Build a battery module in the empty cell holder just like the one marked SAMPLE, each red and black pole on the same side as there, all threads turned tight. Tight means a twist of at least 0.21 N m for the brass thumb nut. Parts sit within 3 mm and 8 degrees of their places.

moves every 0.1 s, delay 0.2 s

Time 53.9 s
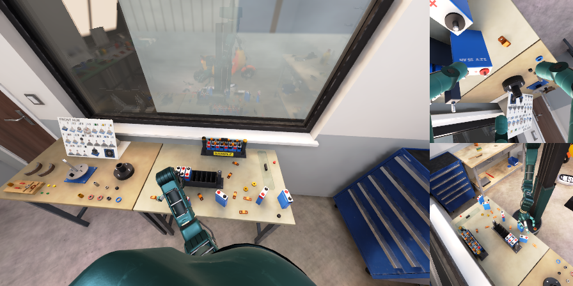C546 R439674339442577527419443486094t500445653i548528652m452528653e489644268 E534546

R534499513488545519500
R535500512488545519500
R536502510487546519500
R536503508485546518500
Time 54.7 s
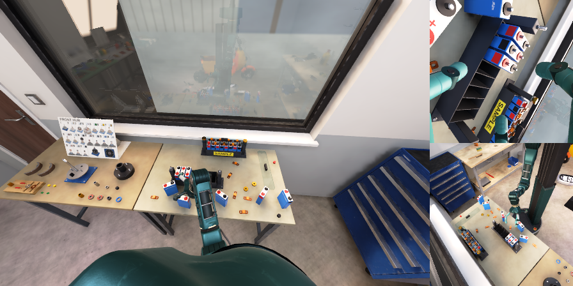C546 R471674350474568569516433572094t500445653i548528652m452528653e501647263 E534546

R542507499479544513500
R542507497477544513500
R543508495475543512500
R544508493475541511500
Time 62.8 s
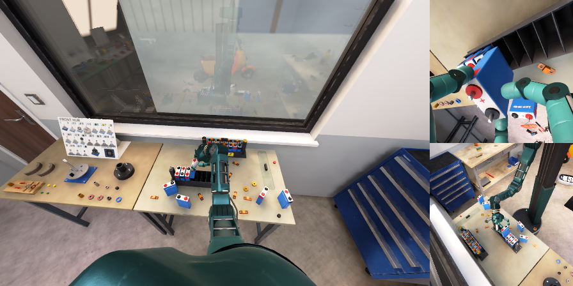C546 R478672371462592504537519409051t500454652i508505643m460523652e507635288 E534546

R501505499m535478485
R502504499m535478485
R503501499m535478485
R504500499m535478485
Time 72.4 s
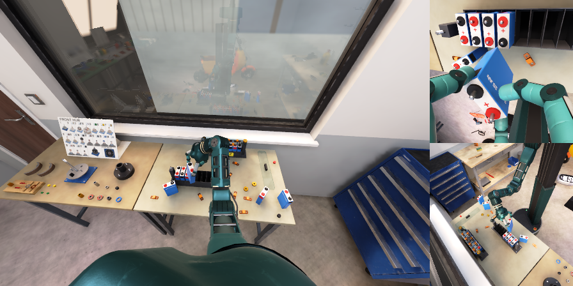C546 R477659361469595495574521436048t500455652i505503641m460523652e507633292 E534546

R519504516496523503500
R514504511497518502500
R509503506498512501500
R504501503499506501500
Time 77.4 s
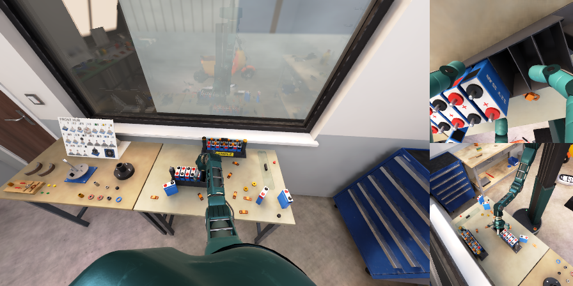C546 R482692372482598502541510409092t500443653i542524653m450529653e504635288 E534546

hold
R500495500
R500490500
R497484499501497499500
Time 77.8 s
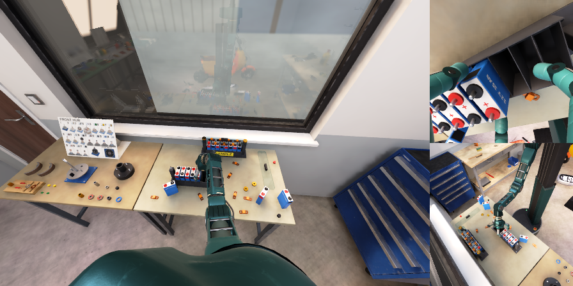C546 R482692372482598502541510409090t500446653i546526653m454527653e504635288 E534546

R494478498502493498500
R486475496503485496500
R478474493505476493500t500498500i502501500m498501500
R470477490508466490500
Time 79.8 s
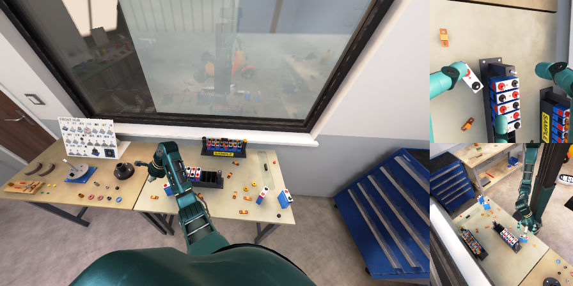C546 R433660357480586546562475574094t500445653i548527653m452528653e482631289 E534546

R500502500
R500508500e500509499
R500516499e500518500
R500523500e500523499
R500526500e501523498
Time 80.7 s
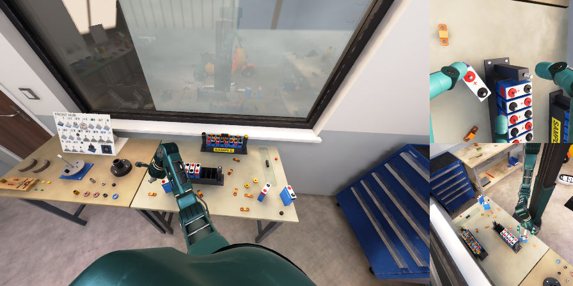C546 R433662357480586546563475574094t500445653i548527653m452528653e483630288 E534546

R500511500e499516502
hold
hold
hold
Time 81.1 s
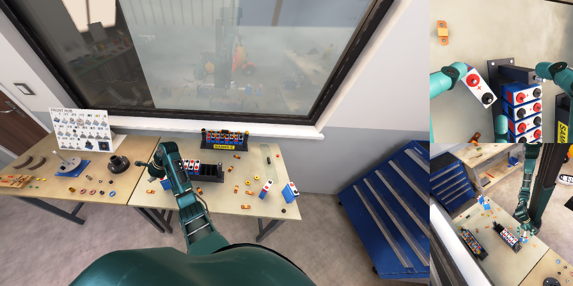C546 R433660357480586546563475574094t500445653i548527653m452528653e482630289 E534546

hold
hold
R500503501
R500507501
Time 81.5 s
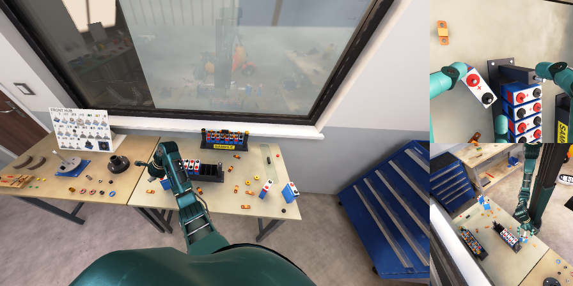C546 R433660357480586546563475574094t500445653i548527653m452528653e482631289 E534546

R500512501
R500515501
R500516501
R501516500
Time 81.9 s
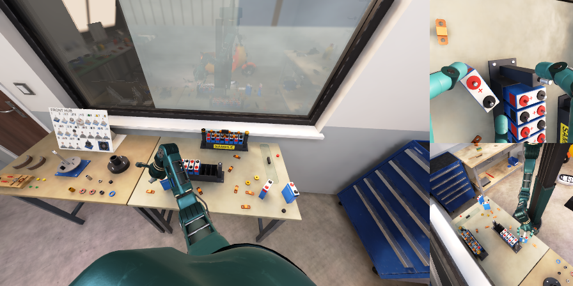C546 R433664357480587546563475574094t500445653i548527653m452528653e483631288 E534546

R501512500
R500508500
hold
hold
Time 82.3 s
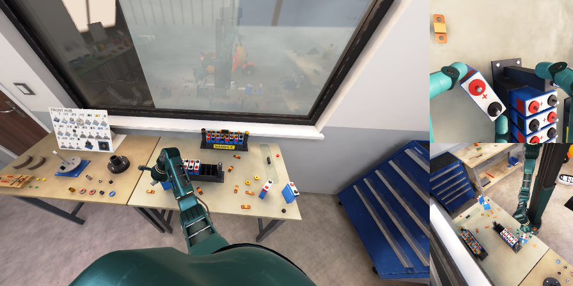C546 R433669358480586546563475574094t500445653i548527653m452528653e483632287 E534546

Rt500503500i498499500m502499500
Rt500508500i493496500m507496500
Rt500512500i490494500m510494500
Rt500512500i490494500m510494500
Rt500499500i490494500m510494500
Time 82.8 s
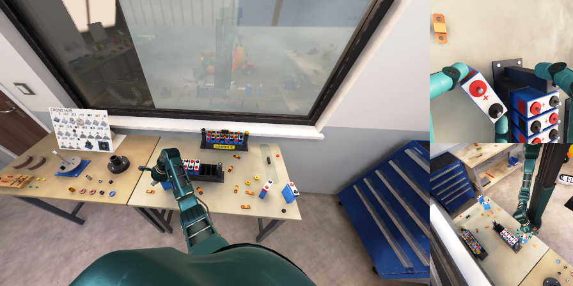C546 R433670358480586546563475574089t500448653i546526653m454527653e483633287 E534546

Rt500505499i495497499m507496499
Rt500517496i483490494m521488494
Rt500530492i473484488m532482488
Rt500533490i472484486m536479485
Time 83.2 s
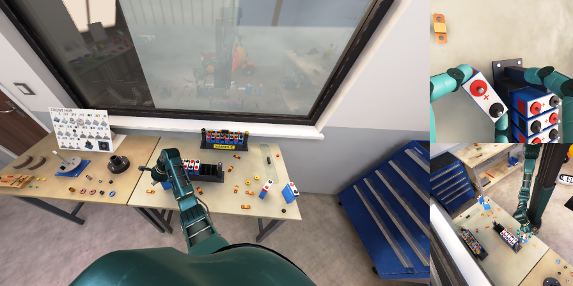C546 R433670358480586546563475574073t500451653i534520653m460523653e483633287 E534546

Rt500535489i480489490m538478483
Ri493496497
Rt500534490i500500502
Ri502501503
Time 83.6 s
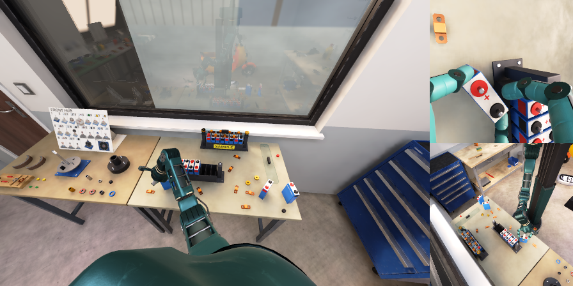C546 R433670358480586546563475574049t500454652i506504640m461523653e484633287 E534546

hold
hold
hold
R501498500
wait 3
R500494499
R500489499500501500500
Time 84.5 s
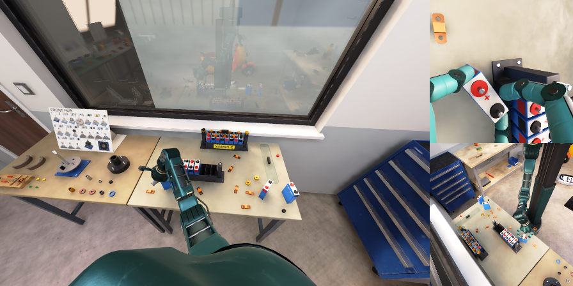C546 R433670358480586546563475574049t500454652i506503642m460523653e484633286 E534546

R504480501498504500500
R510472503496509500500
R519465506494518499500
R527462508492527499500
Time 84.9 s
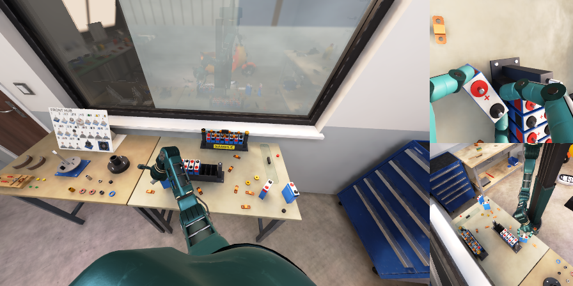C546 R434666358482587546564476572049t500454652i506503642m460523653e483632287 E534546

R536462510490535500500
R542462511489540500500
R544464511491544501500
R545468510492546501500
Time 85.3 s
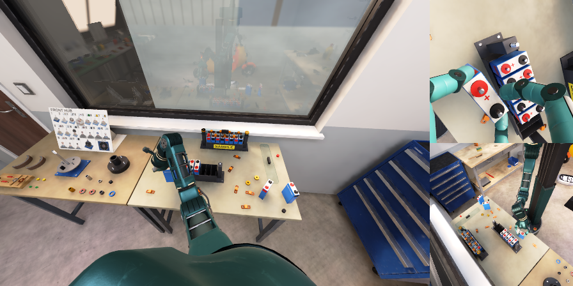C546 R446650361498592539588482545049t500454652i506503642m460523653e484627293 E534546

R545473509494547502500
R545478510496548501500
R545486511498548500500
R545494511500547499500
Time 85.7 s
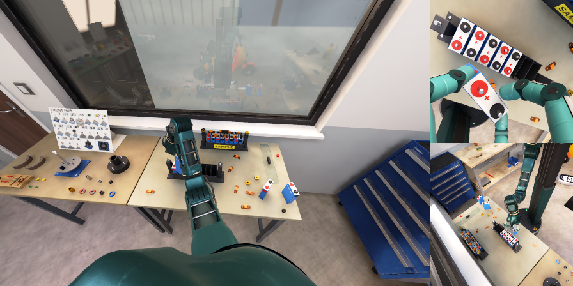C546 R466637365517596522597487481049t500454652i506503642m460523653e488622301 E534546

R542501510501542498500
R537505508501535497500
R527506504501525497500
R517505502501516497500
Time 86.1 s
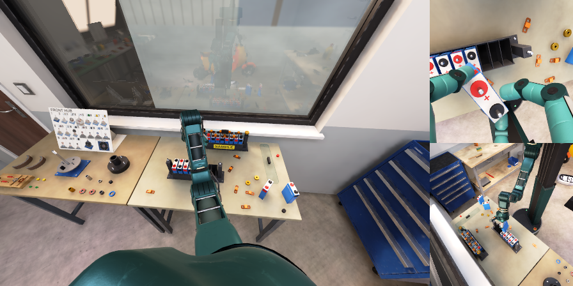C546 R486634369527596504562486423049t500454652i506503642m460523653e492619304 E534546

R507503500
Ri499500500m538477483
R499499499500500500500
Rm538477483
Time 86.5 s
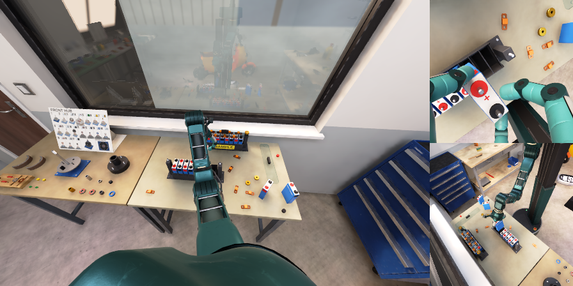C546 R494636370531595497538485409049t500454652i506503642m460523653e494619304 E534546

Rm538477483
R500499500m538477483
R499504499500500501500m538477483
R498509499500500502500m538476483
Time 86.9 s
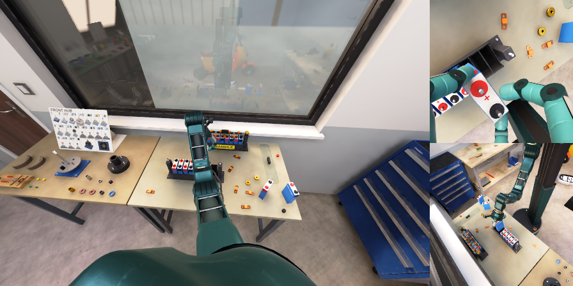C546 R494637370531595497538485409048t500454652i505503642m460523653e493619304 E534546

R497515499m538476483
R498519500m538476483
R498523500m538476483
R498523500m538476483
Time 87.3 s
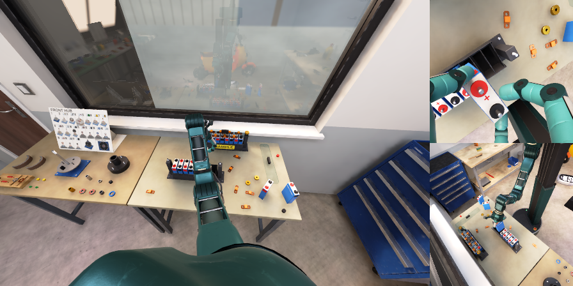C546 R494641370530595497538485409048t500454652i505503642m460523653e494621303 E534546

R499516499m538476483
R500509499m538476483
R500506499t500533490m538476483
R501505499m538476483
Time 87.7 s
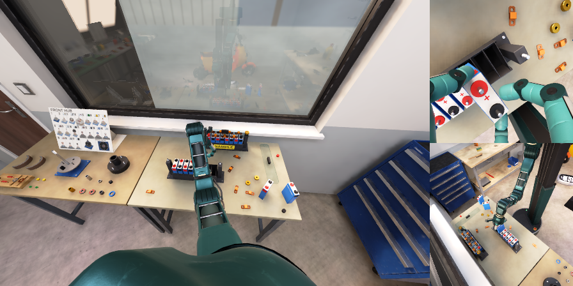C546 R493651370530595496538485409048t500454652i505503642m460523653e494625299 E534546

R502503500m538476483
R504500500m538476483
R504500499m538476483
R502501499500500500500m538476483
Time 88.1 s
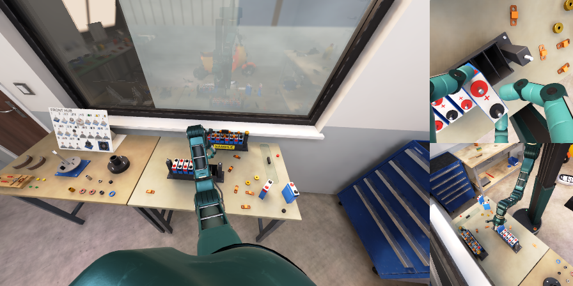C546 R493653370530595497538485409048t500454652i505503642m460523653e495626298 E534546

R496503499499500495500m538476483
R489505500499500490500m538476483
R484508501499500487500m538476483
R483510501499500486500m538476483
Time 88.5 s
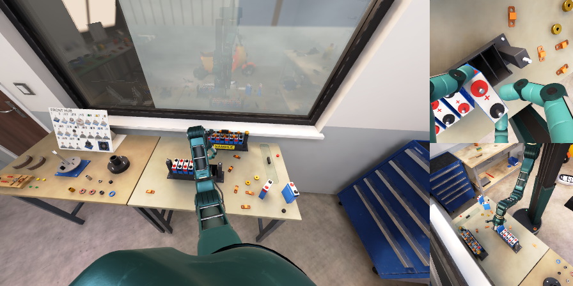C546 R494655370532594496538483409048t500454652i505503642m460523653e494626298 E534546

R489514501500500491500m538476483
R497518500m538476483
R501519499m538476483
R501517499m538476483
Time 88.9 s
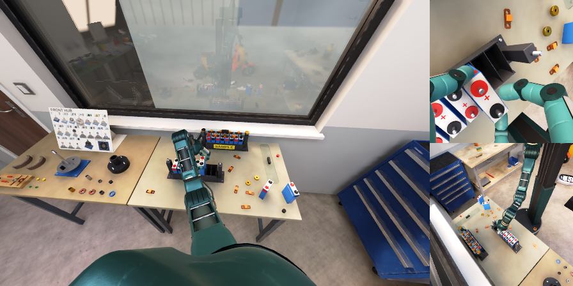C546 R489660371549587494534475409048t500454652i505503642m460523653e487624298 E534546

R500513500m538476483
R500508500m538476482
R500503500m538476483
Rm538476483
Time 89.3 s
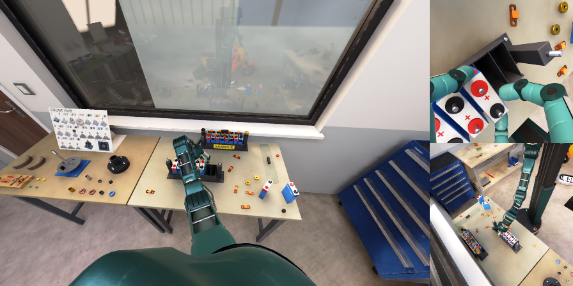C546 R488668371549587494534475409048t500454652i505503642m460523653e487626296 E534546

Rm538476482
Rm538476482
Rm538476482
Rm538476482
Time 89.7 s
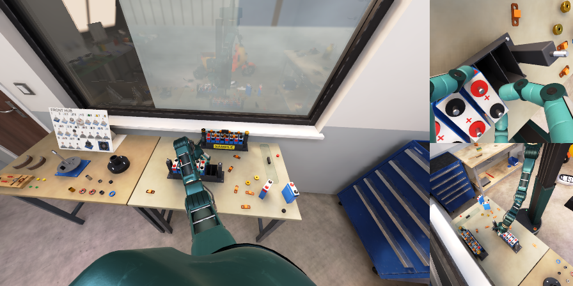C546 R488669371549587495534475409048t500454652i505503642m460523653e487626296 E534546

R500500500500500500500t500517497m520487495
Rt500501500m500500501
Rt500499500i501501500m499500500
Rt500499500m499500500
Rt500499500i503502501m499500500
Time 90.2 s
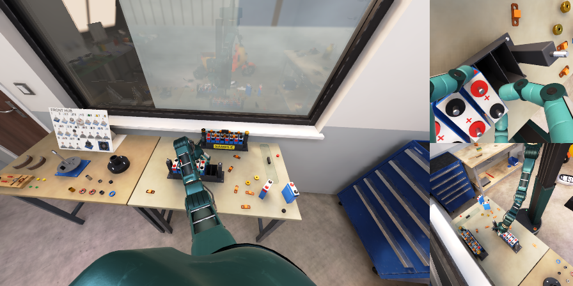C546 R488669371549587495534475409050t500453652i505503642m459523653e487626297 E534546

Rt500498500i503502501m499501500
Rt500491500i517510507m494504500
Rt500487500i527516509m490506499
Rt500492500i532518508m493504499
Rt500499500i524514505m499501500
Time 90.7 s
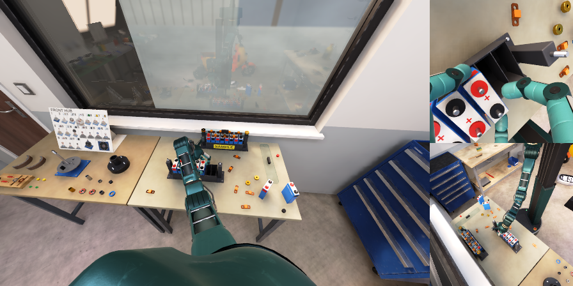C546 R488669371549587494534475409059t500449652i511506644m456525653e487626297 E534546

Rt500505500i515509502m503498500
Rt500506500m504497500
hold
hold
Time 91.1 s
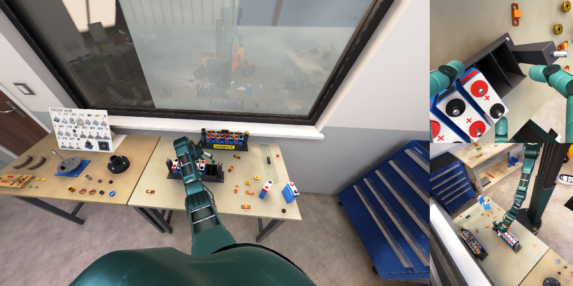C546 R488669371549587495534475409092t500442653i542524653m451528653e487626296 E534546

hold
R500495500
R501490500
R506484500498499502500
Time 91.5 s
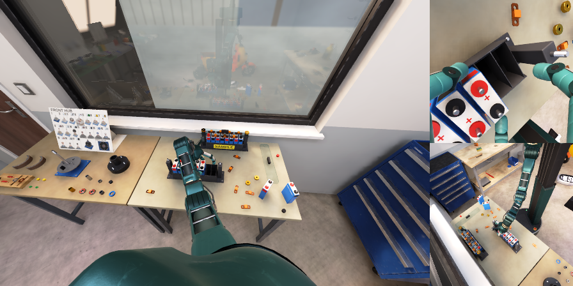C546 R488669371549587494534475409090t500446653i545526653m454527652e487626296 E534546

R513480499496499505500t500498500i503502500m498501500
R527482497493498510500
R543488495490495515500
R556493493490492520500
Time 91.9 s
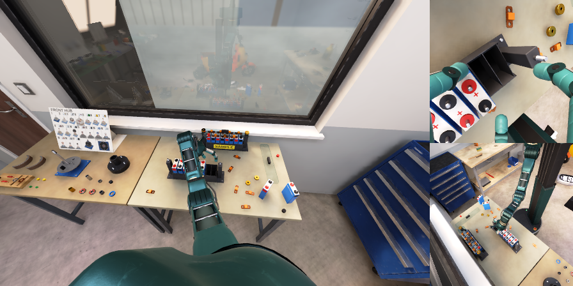C546 R492661370544589492537474411091t500446653i546527653m453527652e489625298 E534546

R564497490493489523500
R567500485497488524500
R567502481501487523500
R565502478506488522500
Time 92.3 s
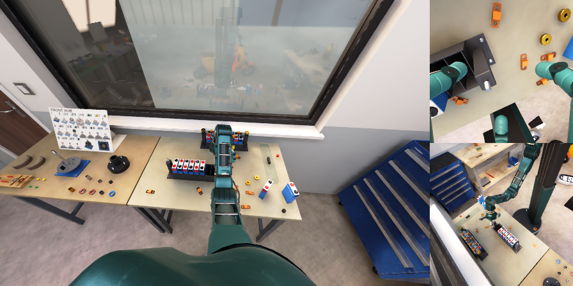C546 R516659366517598486557479420094t500445653i548528653m452528652e508625300 E534546

R563502475511490522500
R562503472515492521500
R560503471519495519500
R554501472521499516500
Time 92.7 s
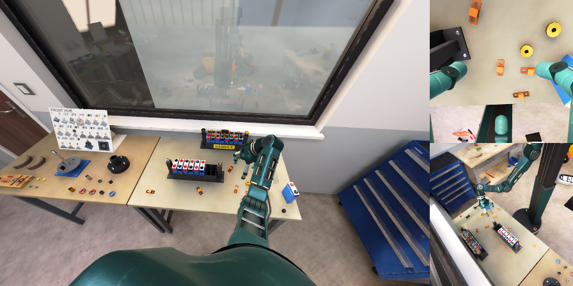C546 R544660356485599499572510431094t500445653i548528653m452528652e532628292 E534546

R545500475519502513500
R531500482514502508500
R518500489510502505500
R508500495
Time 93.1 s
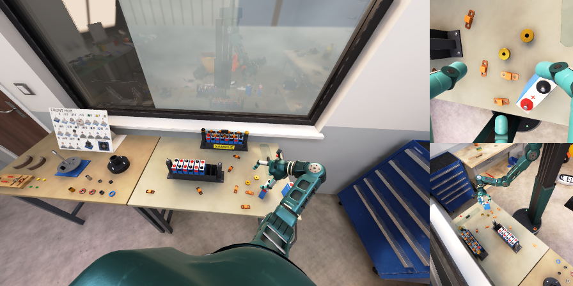C546 R565660345464589528567545440094t500445653i548528653m452528652e547630278 E534546

hold
hold
hold
hold
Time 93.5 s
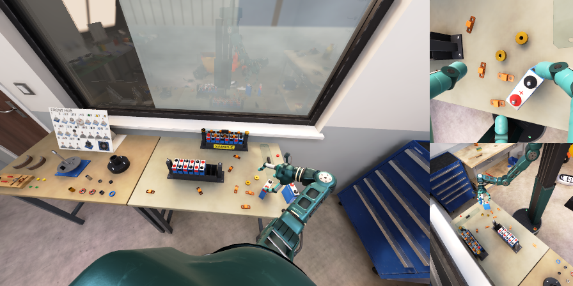C546 R568660343462586534565551443094t500445653i548528653m452528652e550630273 E534546

hold
R499501500
hold
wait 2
R500503500
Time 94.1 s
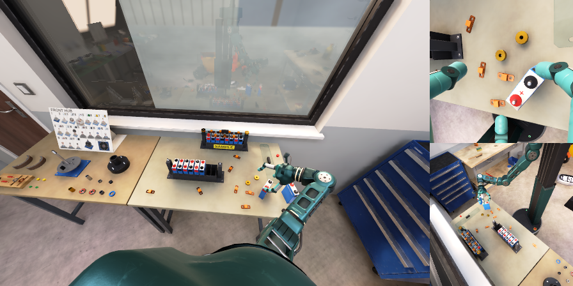C546 R568660343462586533565550443094t500445653i548528653m452528652e550631273 E534546

R500506500
R500510500
R500514500500501500500
R500516500
R500515500
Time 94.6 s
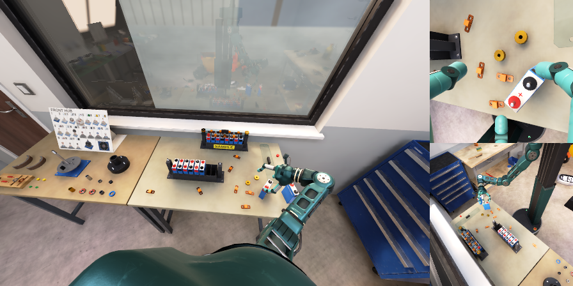C546 R568662343462586533565550443094t500445653i548528653m452528652e550631273 E534546

R500511500
R500507500
R500504500
hold
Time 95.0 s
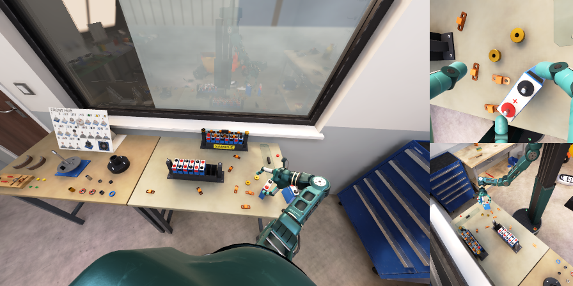C546 R568669343462586533564550442094t500445653i548528653m452528652e549631273 E534546

hold
Rt500503500i498499500m502499500
Rt500508500i493496500m507496500
Rt500512500i490494500m510494500
Rt500512500i490494500m510494500
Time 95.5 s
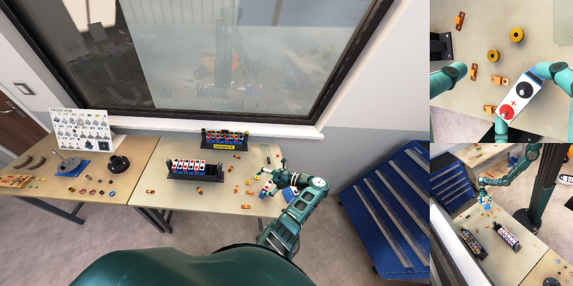C546 R568670343462586533564550442092t500446653i547527653m453527652e549632273 E534546

Rt500512500i490494500m502499500
Rt500501499i496498499m504498499
Rt500507498i485491496m516491497
Rt500516494i472484490m529483491
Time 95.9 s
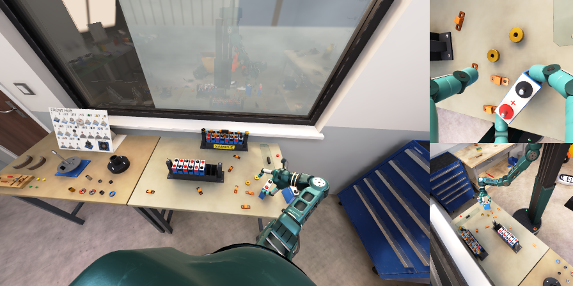C546 R568670343462586534564550442073t500461653i540523653m458525653e549632273 E534546

Rt500525491i463479484m538478485
Rt500518493
Rt500507497
Rt500500501
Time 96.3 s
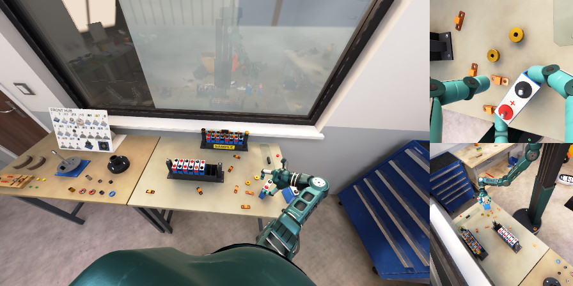C546 R568670343462586533564550442058t500480645i539523652m459523652e549632273 E534546

Rt500498502
hold
hold
Rt500501499
hold
hold
hold
Rt500499501
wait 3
Rt500501499
hold
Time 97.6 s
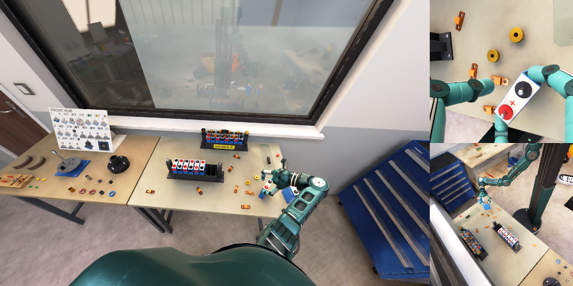C546 R568670343462586533564550442056t500482645i539523652m459523652e549632273 E534546

hold
hold
Rt500499501
hold
hold
hold
Rt500501499
hold
hold
hold
Rt500499501
hold
hold
hold
Rt500501499
hold
hold
hold
Rt500499500
Rt500499501
hold
hold
hold
hold
Rt500501499
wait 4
Rt500499501
hold
hold
R500494500
R499488501t500501499
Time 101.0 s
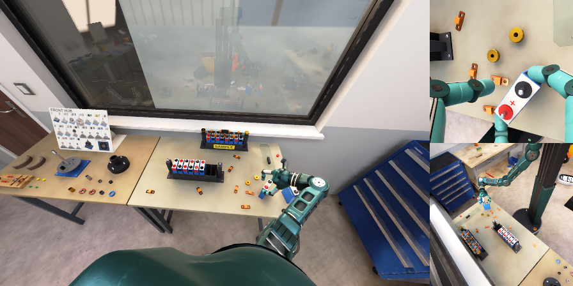C546 R568670343462586533564550442057t500482645i539523652m459523652e549632273 E534546

R495480503501498500500
R488473506501495501500
R478467511501492502500
R468464515501489502500t500499501
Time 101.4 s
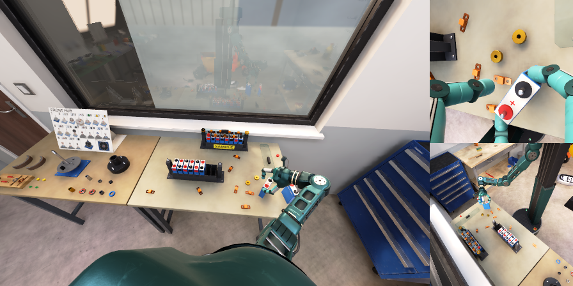C546 R567666343462586534565551443057t500482645i539523652m459523652e549631273 E534546

R459464519502486503500
R455465521503485504500
R452466520503485504500
R451466519504485503500t500501499
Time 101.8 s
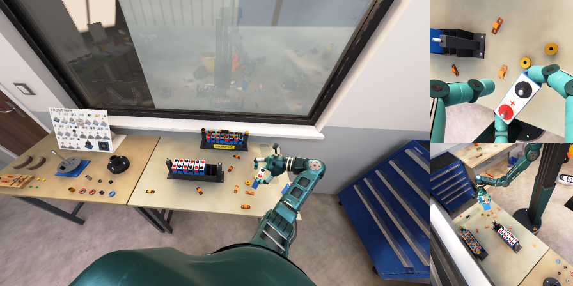C546 R556653349455585530570553453057t500482645i539523652m459523652e547628280 E534546

R452467517504485503500
R453469516504486504500
R455474514504488504500
R457479513504489504500t500499501
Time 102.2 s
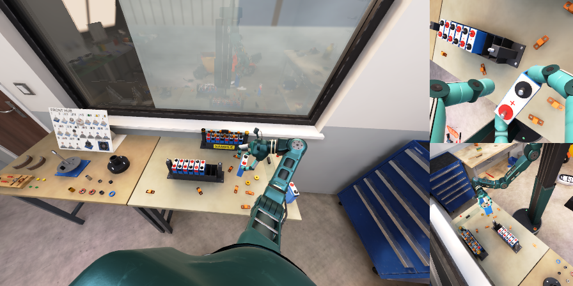C546 R532637359444580521577559476057t500482645i539523652m459523652e542623291 E534546

R460486511502491503500
R463491510501493503500
R466500509499495503500
R468507508498497503500t500501499
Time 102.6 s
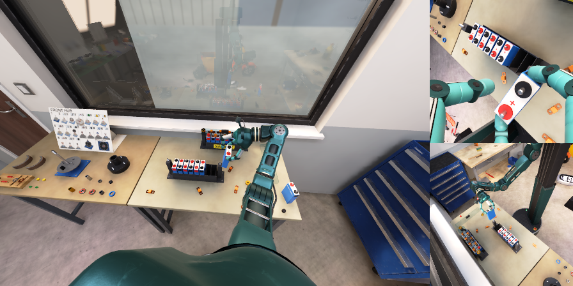C546 R513628365437576515576564491057t500482645i539523652m459523652e536619299 E534546

R472513507498498502500
R476515506498499501500
R483511504498500501500
R490507502498501500500
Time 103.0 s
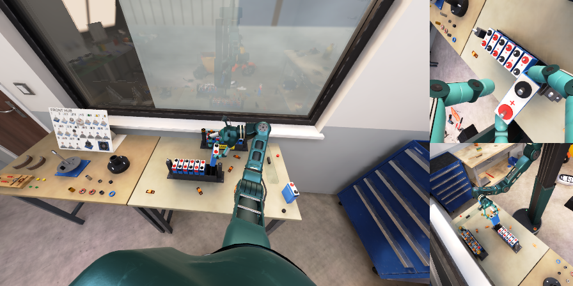C546 R498631369433574509574567494057t500482645i539523652m459523652e529618303 E534546

R496504500t500499501
hold
hold
hold
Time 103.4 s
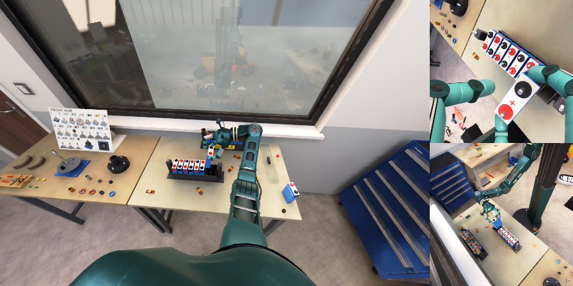C546 R493635370433574507574567492056t500482645i539523652m459523652e526619303 E534546

hold
Rt500501499
hold
hold
